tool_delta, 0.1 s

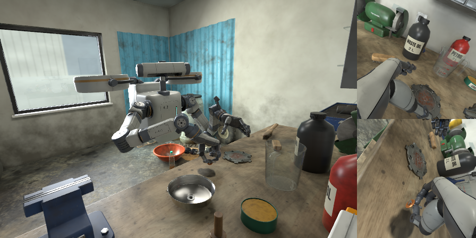R 129 368 687, 17 92 -35, 92 -2 38, 0, tips 18 37 106, 19 52 107, 6 45 63, -10 42 56, -22 42 51. L 268 293 858, -19 50 -85, -96 8 26, 96, tips 15 12 123, 21 -106 124, 4 -106 125, -13 -107 122, -28 -104 102. Camera 393, -1 24 97, 100 4 0

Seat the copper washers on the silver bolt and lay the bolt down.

R498497502494513488501t500503498i500496498m500500500r500499501l500500500
